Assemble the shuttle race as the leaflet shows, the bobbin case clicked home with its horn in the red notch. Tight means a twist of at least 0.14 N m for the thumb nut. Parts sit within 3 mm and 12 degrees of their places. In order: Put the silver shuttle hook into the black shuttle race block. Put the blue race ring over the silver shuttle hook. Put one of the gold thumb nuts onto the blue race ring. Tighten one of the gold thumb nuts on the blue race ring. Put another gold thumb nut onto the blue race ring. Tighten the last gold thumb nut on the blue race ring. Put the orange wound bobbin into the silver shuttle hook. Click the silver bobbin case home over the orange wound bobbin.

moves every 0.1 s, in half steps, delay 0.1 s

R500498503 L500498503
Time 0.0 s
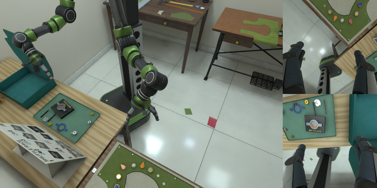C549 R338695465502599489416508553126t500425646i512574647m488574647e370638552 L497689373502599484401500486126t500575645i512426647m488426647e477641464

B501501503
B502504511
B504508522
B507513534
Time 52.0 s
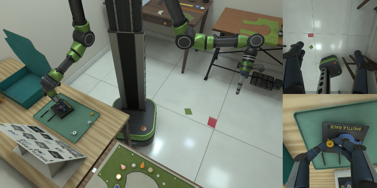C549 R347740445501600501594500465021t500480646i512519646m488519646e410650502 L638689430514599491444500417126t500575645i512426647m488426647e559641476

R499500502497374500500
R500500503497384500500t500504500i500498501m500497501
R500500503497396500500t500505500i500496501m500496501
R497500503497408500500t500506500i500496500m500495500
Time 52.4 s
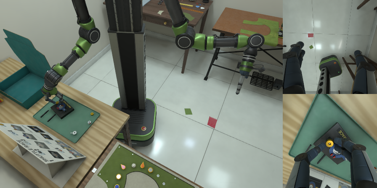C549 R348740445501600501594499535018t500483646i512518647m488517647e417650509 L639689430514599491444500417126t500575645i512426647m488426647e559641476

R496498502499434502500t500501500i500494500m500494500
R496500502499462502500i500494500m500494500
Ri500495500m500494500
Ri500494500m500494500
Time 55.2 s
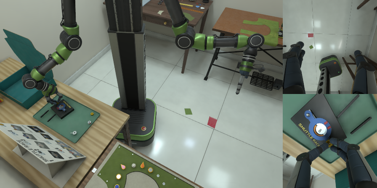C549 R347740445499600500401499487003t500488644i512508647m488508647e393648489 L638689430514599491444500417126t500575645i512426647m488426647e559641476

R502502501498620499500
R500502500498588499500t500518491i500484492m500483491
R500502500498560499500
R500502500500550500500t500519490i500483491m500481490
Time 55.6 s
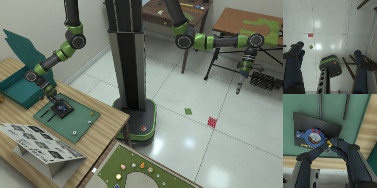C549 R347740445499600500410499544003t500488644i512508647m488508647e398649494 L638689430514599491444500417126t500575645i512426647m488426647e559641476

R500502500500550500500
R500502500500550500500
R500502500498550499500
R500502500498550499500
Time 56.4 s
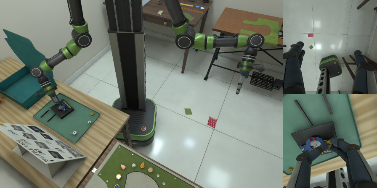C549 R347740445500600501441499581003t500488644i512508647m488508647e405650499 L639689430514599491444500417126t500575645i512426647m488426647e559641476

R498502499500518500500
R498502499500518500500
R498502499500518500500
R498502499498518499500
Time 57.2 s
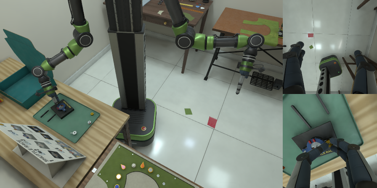C549 R347740445500600501448499586003t500488644i512508647m488508647e407650500 L638689430514599491444500417126t500575645i512426647m488426647e559641476

hold
R499500502500516500500
R499500502500528500500
R499500502500528500500
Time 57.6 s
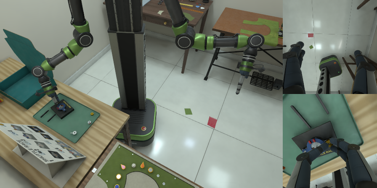C549 R347740445500600501454499589003t500488644i512508647m488508647e408650500 L638689430514599491444500417126t500575645i512426647m488426647e559641476

hold
hold
hold
R497500500500512500500
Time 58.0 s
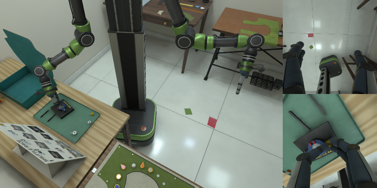C549 R347740445500600501460499592003t500488644i512508647m488508647e409650501 L638689430514599491444500417126t500575645i512426647m488426647e559641476

R497500500500522500500
R497500500500522500500
hold
hold
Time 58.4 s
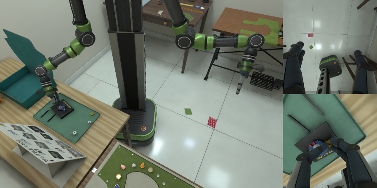C549 R347740445500600501469499595003t500488644i512508647m488508647e410650502 L639689430514599491444500417126t500575645i512426647m488426647e559641476

hold
Rt500519491m500482491
Rt500513494i500489494m500488493
Rt500502499i500501498m500501498
Rt500493502i500509500m500509500
Rt500491502i500511500m500511500
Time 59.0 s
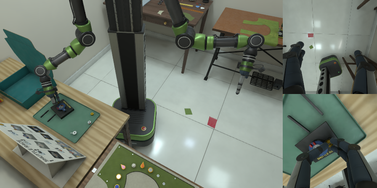C549 R347740445500600501470499595004t500488643i512510646m488510646e410650502 L639689430514599491444500417126t500575645i512426647m488426647e559641476

Rt500490503m500511501
Rt500495501i500505500m500505500
Rt500499500i500501500
R502498501t500499500i500502500m500501500
R507484501497496500500
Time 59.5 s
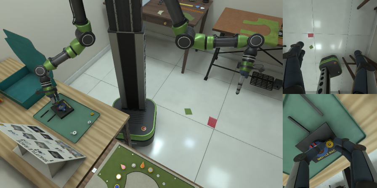C549 R347740445500600501470499595022t500480646i512519646m488519647e410650502 L638689430514599491444500417126t500575645i512426647m488426647e559641476

R517470498494488501500
R542468493487468500500t500499500m500501500
R569476484480448502500
R596490479475430506500
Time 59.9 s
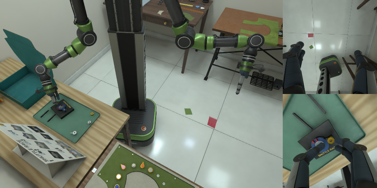C549 R351736444500600497460502592025t500478646i512521646m488520647e414650504 L638689430514599491444500417126t500575645i512426647m488426647e559641476

R611500474471420507500
R618510471470414512500
R619514473469412516500
R618518471468414521500
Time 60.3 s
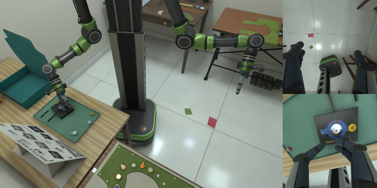C549 R370736439499598481423511563025t500478646i512521646m488520647e420649510 L639689430514599491444500417126t500575645i512426647m488426647e559641476

R619520473468414523500
R619524473469416526500
R617524473468418531500
R610526475469424532500
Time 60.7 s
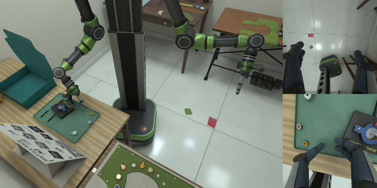C549 R390739433498593463401505516025t500478646i512521646m488520647e421648517 L639689430514599491444500417126t500575645i512426647m488426647e559641476

R601524476472432532500
R582520481477446528500
R560514486482460522500
R533508493490476512500
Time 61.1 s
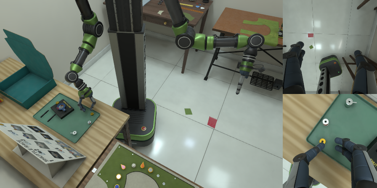C549 R407743429498586449403486479025t500478646i512521646m488520647e418648522 L639689430514599491444500417126t500575645i512426647m488426647e558641476

hold
R503500500
hold
hold
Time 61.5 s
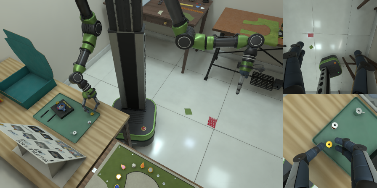C549 R410743428499584446406482472025t500478646i512521646m488520647e417648522 L638689430514599491444500417126t500575645i512426647m488426647e558641476

hold
hold
hold
R497500500
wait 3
R497498500513500500500
R497498497526500500500
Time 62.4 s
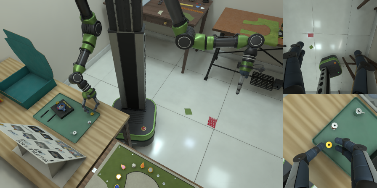C549 R410744428499585447406482472025t500478646i512521646m488520647e417648522 L638689430514599491444500417126t500575645i512426647m488426647e558641476

R498500493546500501500
R498504490561500500500
R497506488570498499500
R496510489568498498500
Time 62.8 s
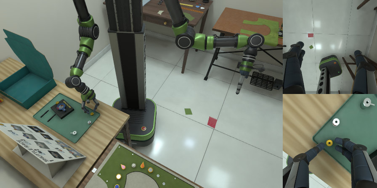C549 R410744427499597475406491468025t500478646i512521646m488520647e412650509 L639689430514599491444500417126t500575645i512426647m488426647e558641476

R498518493552498498500
R497524497533500501500
R499520502
R497512503t500505500i500496500m500496500
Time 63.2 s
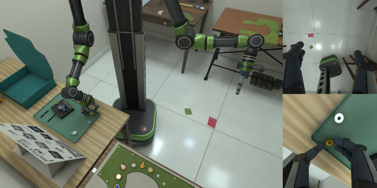C549 R409748426500600500406500466025t500478646i512521646m488520647e408650495 L638689430514599491444500417126t500575645i512426647m488426647e558641476

Ri500495500m500495500
Rt500506500m500495500
Rt500506500i500495500m500495500
Rt500506500i500495500m500495500
